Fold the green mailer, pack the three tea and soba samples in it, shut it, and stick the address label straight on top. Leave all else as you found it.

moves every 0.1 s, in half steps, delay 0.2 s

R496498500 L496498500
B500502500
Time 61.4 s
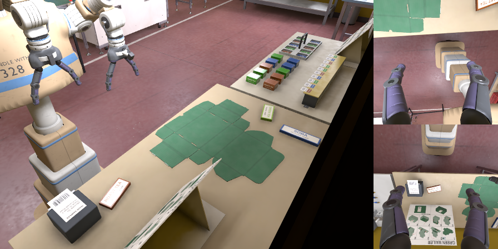C540 R396612428500600500563500578126t500426646i500574647e341537412 L435632480500600500438500422126t500575646i500426647e439546533

B500508500
B500516500
L500498504 B501524500
B501532501
B501539501
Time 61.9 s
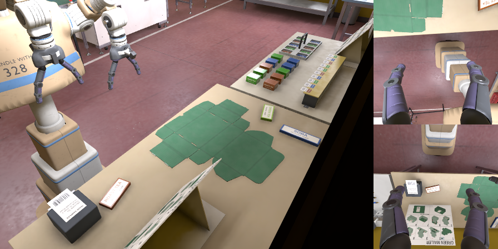C540 R399612432500600500563500578126t500426646i500574647e345537417 L439632485500600500437500422126t500575646i500426647e443546538

B501546501
B501552501
B501557501
B501562501
B502565501
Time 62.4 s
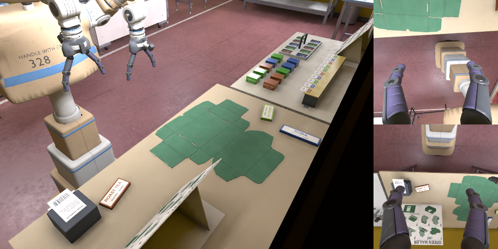C540 R416612452500600500562500578126t500426646i500574647e362537437 L456632505500600500438500422126t500575646i500426647e459546558

B502567501
B501569501
B501570502
B502568502
B502567501
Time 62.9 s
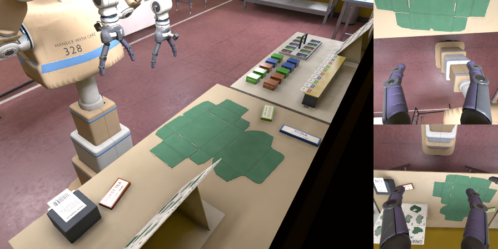C540 R437612477500600500562500578126t500426646i500574647e380537459 L476633530500600500438500421126t500575646i500426647e478546580

B501564501
B501559501
B501554501
B501548501
B501542501
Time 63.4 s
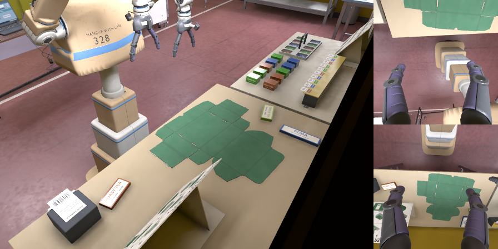C540 R461612506500600500562500579126t500426646i500574647e406537489 L500633559500600500438500421126t500575646i500426647e503546611

B501536501
B501527500
B501520500
B500511500
hold
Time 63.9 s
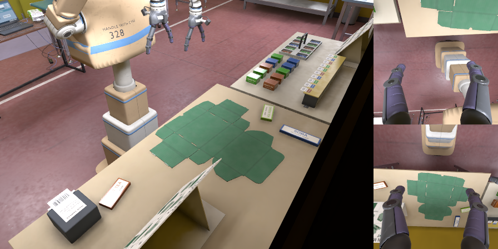C540 R472612520500600500562501579126t500426646i500574647e417537503 L511633573499600500439499421126t500575646i500426647e514546624

hold
hold
hold
hold
R497518488503504494500t500509500i500491500 L504508496499474510500t500491500i500510500
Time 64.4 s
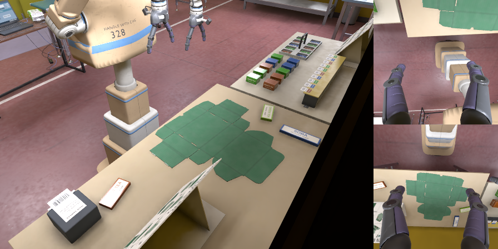C540 R473612520500600500562500579126t500426646i500574647e418537504 L511632573500600500439500421126t500575646i500426647e514546626

R493536471507510485500t500512500i500488500 L509516485498448520500t500488500i500512500
R492546463508512483500t500511500i500489500 L512522479498436524500t500489500i500511500
R493544465510512483500t500508499i500490499 L514522481500436524500t500492500i500511500
R493542469510510483500t500506500i500489500 L513522487500438524500t500494500i500511500
R493542471508510483500t500505500i500489500 L513524489500438524500t500495500i500511500
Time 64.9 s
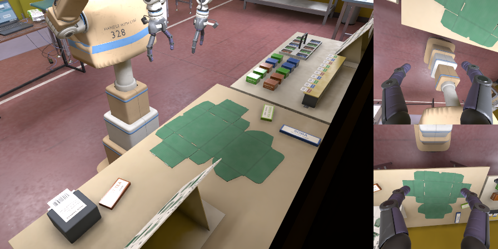C540 R473622514511599505567489573104t500439646i500560647e414543487 L514637569484599496478492403104t500561646i500440647e520554626

R493544471510512481500t500506500i500488500 L515526489502436524500t500494500i500511500
R493546469510512481500t500507500i500489500 L517526484504436526500t500493500i500511500
R493544467510512481500t500508500i500496500 L516526482504438526500t500492500i500504500
R493546467510512481500t500508500i500495500 L517528484504436526500t500492500i500504500
R493544469512510481500t500508500e463546449 L517530484502438526500t500492500i500503500
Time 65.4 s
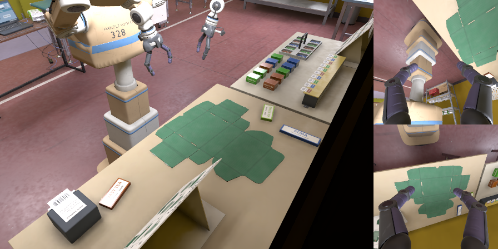C540 R472633506526596511571473566080t500448646i500544647e409551472 L518644566468594485531496405080t500552646i500455647e524563628

R493546469512510481500t500498500i500496500 L519532484503438528500t500502500
R493544469510510483500t500506500i500483498 L521534486503438530500t500494500i500517498
R495544468510510483500t500502500i500499500 L521534486505440530500t500498500i500501500
R495544468512512481500t500504500i500503500 L521536484505440530500e507548513
R495544468512510481500 L520536482503440530500t500499499e502550516
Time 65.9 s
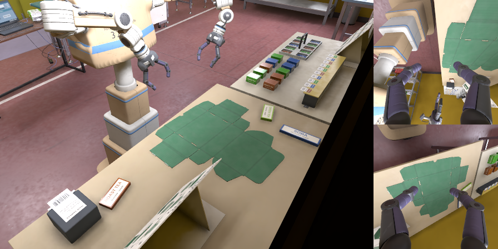C540 R472645498542589517571455555061t500456646i500534646e399564459 L524653561458584467577514437062t500544647i500465646e528577633

R493544469512510483500 L520538482503440532500e502552516
R493546469512510483500 L523540484503440534500t500499500
R495546468512510483500 L522538482503442536500
R495548468510510483500 L520540482503442536500
R495546468510510483500 L518538482503442536500
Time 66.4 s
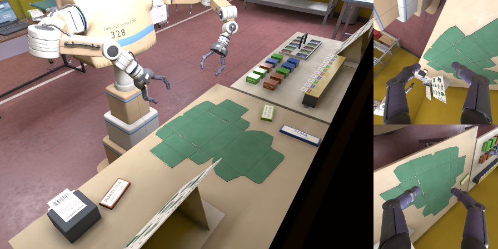C540 R472659489559578522566438541066t500458646i500540647e384584449 L531664555457572445588546491066t500542646i500459647e529593638

R495544468512510483500 L519536484504444538500
R495544470512510483500 L519536484504444538500
R495546470512510483500 L515536485504444540500
R495546470512510483500e480544504 L513534485504444540500
R497546468512510483500 L513534485502446542500
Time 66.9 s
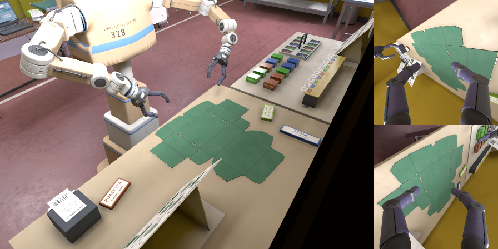C540 R471672480571566524560425528066t500458646i500540647e374598448 L537675550466561428560572534066t500542646i500459647e527608642

R497544468512510483500 L513532485502446544500
R495542470513510485500 L511530485500450540500
R496524484 L505516491498470524500
R498508496502502496500 L500504498499488508500
hold
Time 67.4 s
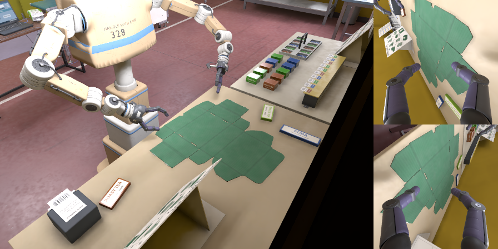C540 R471683473581554524551416515066t500458646i500540647e371609450 L540683546479553418513585551066t500542646i500459647e522619644

hold
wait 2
R498496502 L496496502
R496494504 L494494503
hold
hold
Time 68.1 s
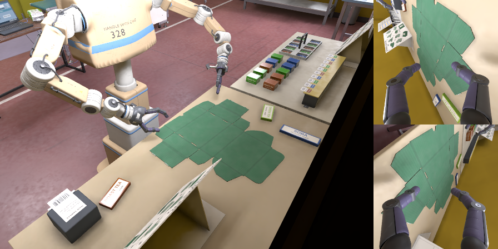C540 R471683473581553524551415515066t500458646i500540647e371609450 L540683545480553417512585551066t500542646i500459647e522619645

hold
R494544499500502500500 L491542495500502500500
R490584499500504500500 L485582489
R492574503 L485572491
R499538508 L487538493
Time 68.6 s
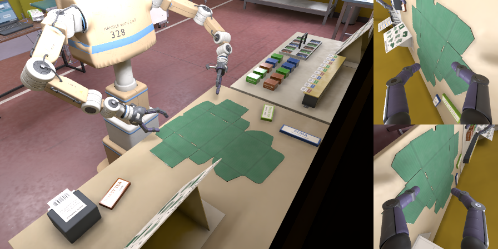C540 R470689473581553524551415515066t500458646i500540647e372614452 L539689545479553418513585551066t500542646i500459647e521624640

R509512515 L485512489
R516502521e524506504 L480500484
R511498515 L485498489
R507498511 L489498493
hold
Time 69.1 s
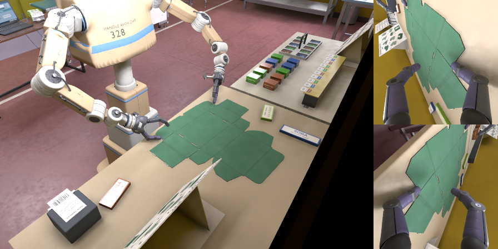C540 R472697474581554522552416515065t500459646i500540647e376618453 L536696542480553418513585552066t500542646i500459647e519627638

hold
R505492512 L489492495
R505484512 L489484493
R505472512 L487472493t500498500
R507462513t500504500 L487462491t500495500
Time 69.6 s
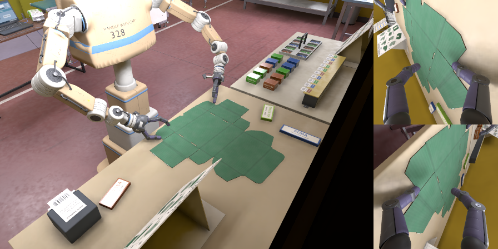C540 R472696475581554522552416515067t500457646i500540647e376617453 L536696542481554418514584552068t500543646i500459647e520626638

R512454519t500506500 L481454486t500493500
R518452522t500508500 L476452480t500492500e508482501
R527454530t500510500 L469454473496502504500t500491500
R534460537t500510500 L463464467t500491500
R533472535t500507500 L467472465t500498500
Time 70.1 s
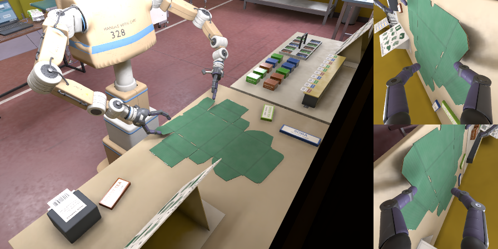C540 R473688477581555521553416516071t500453646i500540647e374612451 L534687540481555418514584553070t500546646i500459647e521622641

R532478535t500499500e532498503 L467478467t500502500
R534486541t500497500e543504508 L458486462t500503500
R541494546t500496500e550510513 L454494458
R543506546500500502500e558514519 L456506456502500500500
R540520544499500506500 L456520458506500497500t500501500
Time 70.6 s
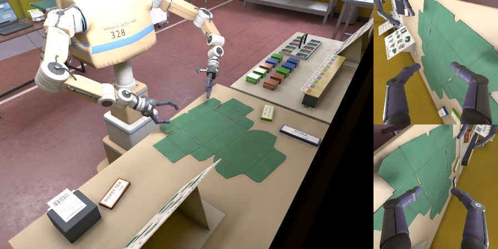C540 R484681487582553523551415514064t500460646i500540647e385612453 L524681529479553418513585552065t500540646i500459647e521623637

R538532539497500512500 L462532461512500497500
R533540533496500517500 L467542465518500494500
R527550526494500519500 L475550470520500494500
R518552518494500517500 L482552480518500494500
R509534511495500513500 L489532491512498497500
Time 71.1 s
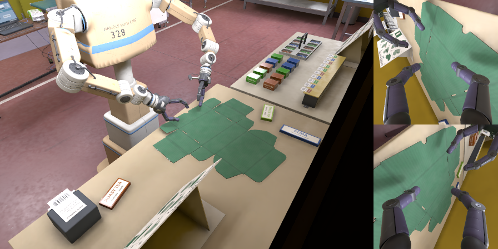C540 R495690497576561522559421516065t500459646i500540647e400617460 L514689518480561423515579559066t500541646i500459647e519627623

L494510499
hold
hold
R492468499503504490500 L520468522492504501500
R485440495504506482500e465486475 L542438542482506504500
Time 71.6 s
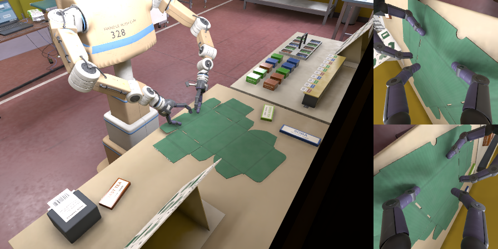C540 R496696499571567520565426518065t500459646i500540647e404618462 L512696517482567428516574565066t500541646i500459647e518628619

R479428490504506480500e455482470 L554428555478506506500
R477436486504504482500e453486474 L554436555480504506500
R461452470505502485500e443486473 L562450560484504504500
R445472451503500490500e433484472 L564472564
R434490438 L569490566496502502500
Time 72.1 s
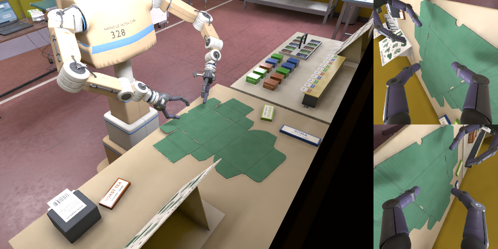C540 R492682497581556519554417513065t500459646i500540647e392614455 L524682528477555420515583553066t500541646i500459647e522622635

R429502434 L569502566
R432522438 L564520562
R439538446 L556536557
R463528467 L532528535
R485510489
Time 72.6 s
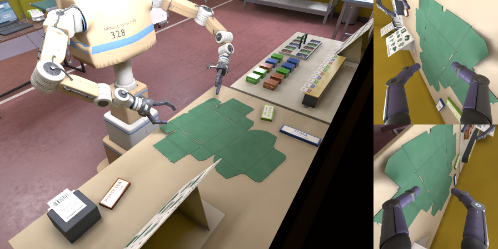C540 R477682482582553520552415512065t500459646i500540647e376612451 L541682543476553419515585551066t500541646i500459647e523619640

R498500500
hold
R498502504500502500500 L498504500
R501530510500504500500 L500534496
R506554516500504500500e532538517 L501560494500502500500
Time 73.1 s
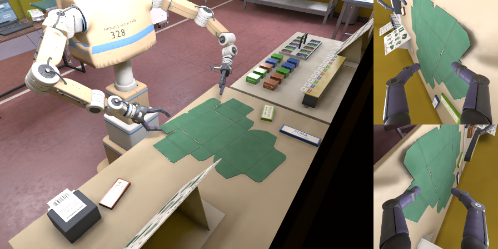C540 R473686478582553520551415512065t500459646i500540647e372613451 L545686547475553419515585551066t500541646i500459647e523619638

R506542516 L499546492
R505514510 L495514492502500498500
R509500513 L483500490
R516498521 L479496486
R511498515 L485496489
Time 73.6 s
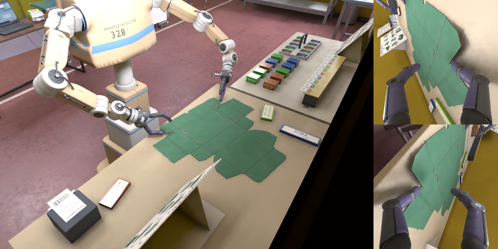C540 R474695481583553518552415511065t500459646i500540647e377619454 L545695545475553419516585551066t500541646i500459647e521624630

L489498495
R505496508
Rt500503500 Lt500497501
Lt500496501
Rt500505500
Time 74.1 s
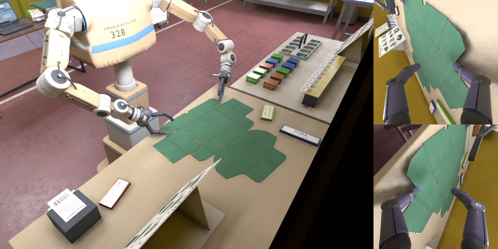C540 R476695482582554517553416512068t500456646i500540647e379619454 L544695544476554420517584552069t500544646i500459647e521624631

R503494508 L489494495t500494500
R505484510t500505501 L487484493t500494500
R507472511t500505501 L485470491t500493500
R511460515t500506501 L481458488
R518454518 L476454484t500494500
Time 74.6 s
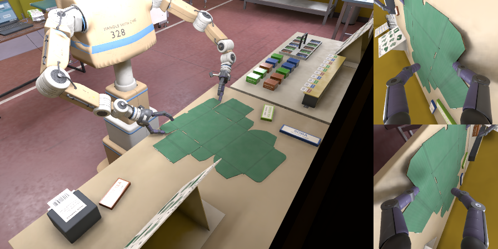C540 R476693482582554517553416512068t500456646i500540647e378618454 L543694544476555420517584552068t500544646i500459647e522623633

R524454524t500505500 L472456479
R525460526e524484498 L474460478
R527468528t500501500e532488501 L467466473t500499500e506490499
R531478531 L463476469t500500499
R536486537t500499500 L459486466
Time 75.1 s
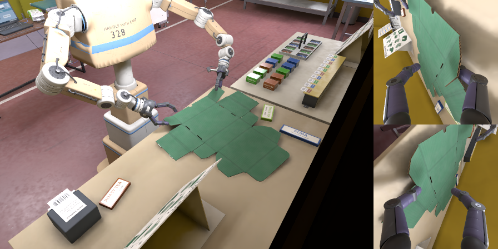C540 R482683488583553518552415511062t500462646i500540647e383614453 L538683539475554419516584551063t500538646i500459647e523620637

R544492542 L452492460t500501500
R544504542500500502500t500498499 L452504458t500502500
R542514542498500504500 L454516460504500498500
R540528536497500510500t500498500e563510530 L458528462510500497500t500501500
R537538531496500517500e568504534 L463538465516500494500
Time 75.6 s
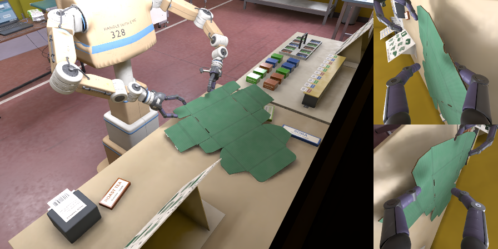C540 R492682496583553518552415511063t500460646i500540647e392616456 L528682530475554419516584551064t500540646i500459647e522622634

R531548525496502518500e564506538 L471546471520500494500t500500501
R522554520496502518500 L478552478520500494500
R511540513497500514500 L485538487514500495500
L492514497
L496500500
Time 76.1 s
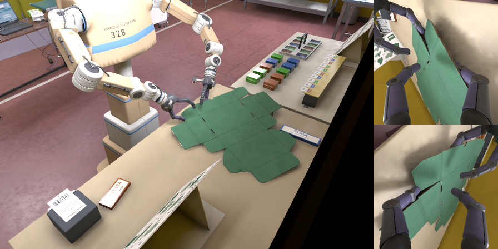C540 R502695504574566516564425514065t500459646i500540647e409620466 L519695521477566428519575563066t500542646i500459647e519626620

hold
R498498500t500499500
Lt500500499
L499496506
L498496524
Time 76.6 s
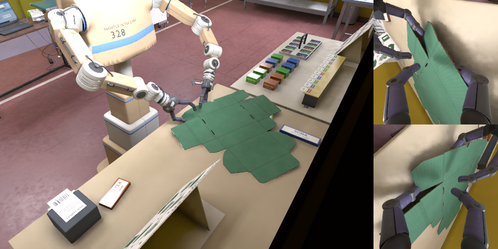C540 R502696505573567516565426514065t500458646i500540647e409620467 L519696521478567429520574564066t500542646i500459647e519626619

L498496542
L499496550
Rt500501500 L497498553
Rt500501500 L497498551
R498488500 L498486544
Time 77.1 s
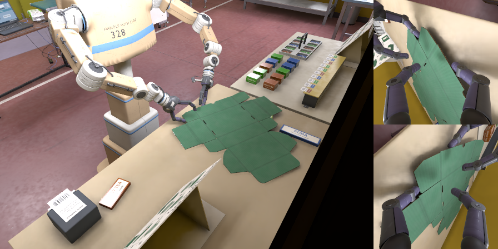C540 R502696505573567516565426514066t500458646i500540647e409620467 L519696530478567429520574564066t500542646i500459647e520626630

R498458500 L501450530500500500500
R502438496500502500500 L507426511500494500500e518460522
R507448489500506498500 L527438491502484500500e514468503
R517466484500510496500 L548462473502472500500
R524482480499512494500 L566482459500462498500
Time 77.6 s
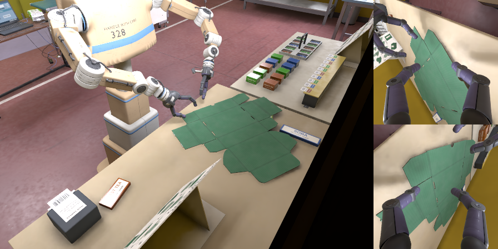C540 R503687504573566514565425513065t500458646i500540647e409615464 L522685536482567428517574565066t500542646i500459647e523619638

R528494475499514494500 L578496454496454498500
R528498473501516494500 L582502454494450497500
R528498475501516492500 L582502454494450497500
R526498475501516492500e513510515 L582502452491450495500
R528498475499516492500e516508517 L582502452489450495500
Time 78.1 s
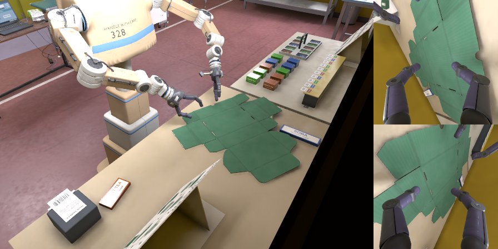C540 R511685497578562505562422504065t500458646i500540647e411617466 L544684524512565425491576565066t500542646i500459647e522623630

R530498473499514492500e516510519 L582504452488452497500
R524498478501512492500 L572502459488458497500
R513496487 L542500476492474497500
R500496498500504498500
R496496502
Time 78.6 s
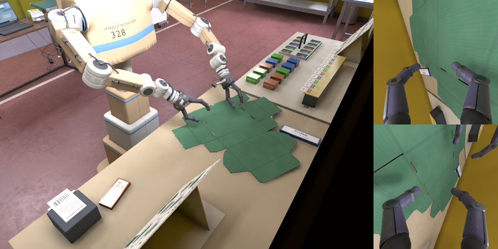C540 R518685491582558497558418497065t500458646i500540647e414619469 L563685514539559429471581551066t500542646i500459647e518628617

hold
R500506500 L500508500
R506536499 L506536495500506500500
R508556501 L510556495500510500500
R504552502 L504550500500508498500
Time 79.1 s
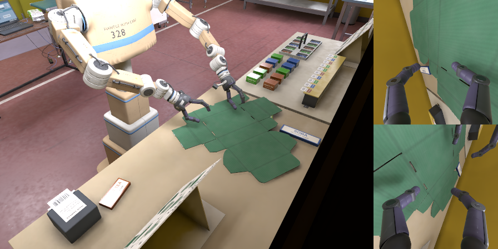C540 R518688491582557496557418496065t500458646i500540647e415621472 L564688513540558429472582550066t500542646i500459647e515629613

R498532500 L498530502
R494514501
L496504502
Rt500497500 Lt500507502
Rt500495500 Lt500508502
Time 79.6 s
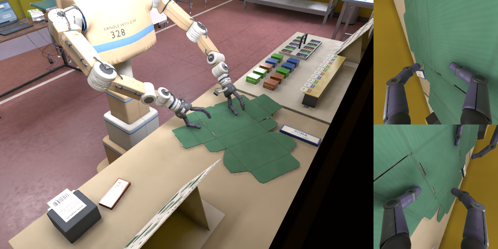C540 R519696491582557496557418497062t500462646i500540647e416626476 L565696513538557427474582551060t500536645i500459647e512631608

Lt500510502
R498502502t500494500 L498504500t500510501
R496506500t500493501 L494506501t500511501
R478506502500498500500e491498491 L472506505500502500500t500512501
R454504502t500492501e475496472 L449506511500506500500t500513501
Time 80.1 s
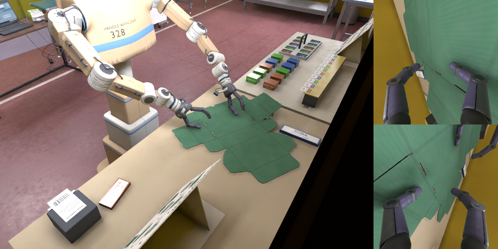C540 R519697491582557496557418497062t500462645i500540647e416627477 L565696513538557427474582551061t500537646i500459647e512631607

R440504502500498500500t500490501 L433504514500508500500t500514501e506512546
R438502502500498500500t500489500 L429502515500508502500t500514500e506510540
R440504500500496500500t500488500 L429504515500508502500t500514500e501510536
R442504498t500488500 L429506517500508502500
R443504495500496502500t500488500 L429506515500508502500t500514500
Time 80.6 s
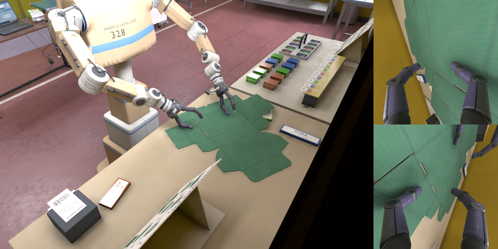C540 R506697491582557497557418498062t500462646i500540647e407625468 L551696515534557425477582552064t500539646i500459647e514634619

R441504496t500487501 L427506515500508500500t500514499
R443504495t500486501 L429506515502508500500
R445506495500498500500 L429506517502508502500t500514499
R445506493500496500500t500486500 L429506517500508502500t500514500
R445506493e466494483 L429506515500508502500t500514500
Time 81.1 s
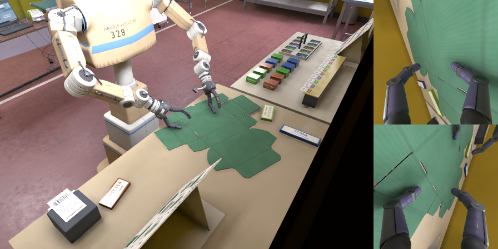C540 R493696490582557499557418498063t500461646i500540647e397625462 L534696518529557423481582554065t500540646i500459647e513637626

R447506493498496502500t500485500 L429508515500508502500
R449506493t500484500 L429508515500508502500t500515500e493508513
R447506491 L429508515502508500500
R447508493500498500500 L429506515502508500500
R449508493500496500500t500484499 L429506515500508502500
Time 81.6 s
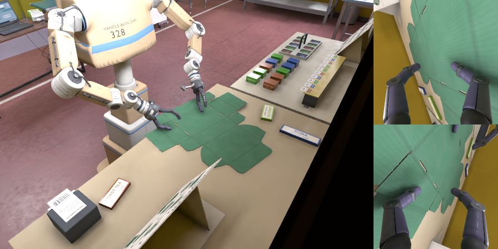C540 R481696488582557501557418500063t500460646i500540647e388623458 L517696521524557421484582555065t500540646i500459647e511639631

R451508493t500483499 L427508517500508502500
R453508492 L427508515500508502500
R455508492500498502500 L433508514502508502500
R465508495 L451508511
hold
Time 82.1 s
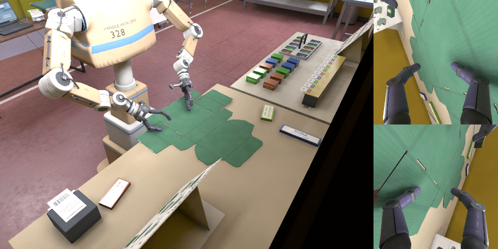C540 R471696487582557502557418501064t500460645i500540647e380622456 L502696524519557420487582555065t500540646i500459647e508642633

Lt500515500
hold
R492504501498498500500
R474490504500492500500
R451472511500484500500
R425476517500474496500
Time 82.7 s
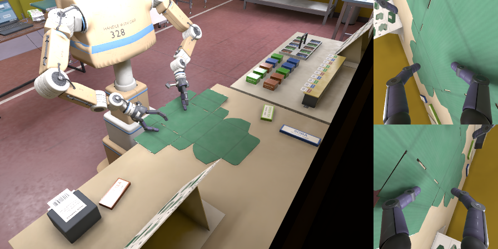C540 R468696486582557504557418502065t500458645i500540647e375620454 L498696525518557420488582556064t500540645i500459647e507643634

R410494523501466494500t500497500e417482496
R420520522501468492500t500510501e432504507
R445542517501478494500t500512501
R487540527502488498500t500511500
R520520540
